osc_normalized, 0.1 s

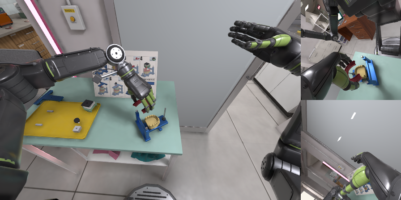R 473 -228 461, 10 99 10, 99 -11 12, 96, tips 15 -12 123, 21 106 124, 4 106 125, -13 107 122, -28 104 102. L 437 67 183, 9 -9 -99, 61 79 -2, 69, tips 15 -6 125, 21 -90 126, 4 -90 125, -12 -84 122, -26 -83 111. Base. Camera 104 5 568, 69 5 -73, 7 -100 0

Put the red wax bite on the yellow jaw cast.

[0.000, -0.003, -0.001, 0.000, 0.000, 0.000, -1.00, 0.000, 0.000, 0.000, 0.000, 0.000, 0.000, 0.000, 0.000, 0.000, 0.000, 0.000, 0.000, 0.000, 0.000, 0.000, -0.001, -0.067, -0.026, 0.000, 0.002, -0.145, -0.12, 0.000, 0.000, 0.000, 0.000, 0.000, 0.000, 0.000, 0.000, 0.000, 0.000, 0.000, 0.000, 0.000, 0.000, 0.000, 0.000, 0.000, 0.000]
